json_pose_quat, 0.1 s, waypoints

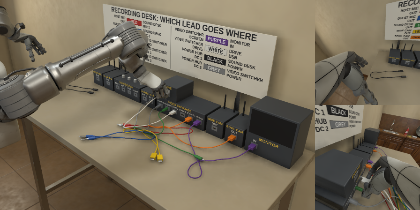R 751 -197 975, 40 0 -91, 0 -100 0, 4, tips 17 37 122, 18 65 124, 7 49 68, -12 47 60. L 501 438 1093, 27 -33 -91, -77 -64 0, 104, tips 9 10 133, 25 -112 135, 6 -113 135, -11 -113 131. Base. Camera -237 -1087 1609, 65 61 -45, 68 -73 0
{"right": {"position": [0.751, -0.197, 0.975], "rotation": [0.001, 0.978, 0.001, 0.206], "gripper": 0.004, "thumb": [0.017, 0.037, 0.122], "index": [0.018, 0.065, 0.124], "middle": [0.007, 0.049, 0.068], "ring": [-0.012, 0.047, 0.060]}, "left": {"position": [0.501, 0.438, 1.093], "rotation": [0.092, 0.883, -0.415, 0.197], "gripper": 0.104, "thumb": [0.009, 0.010, 0.133], "index": [0.025, -0.112, 0.135], "middle": [0.006, -0.113, 0.135], "ring": [-0.011, -0.113, 0.131]}, "base": [0.000, 0.000, 0.000]}

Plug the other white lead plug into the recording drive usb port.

{"right": {"gripper": 0.000, "thumb": [0.022, 0.045, 0.119], "index": [0.020, 0.057, 0.120]}, "left": {"rotation": [0.090, 0.882, -0.420, 0.195]}}
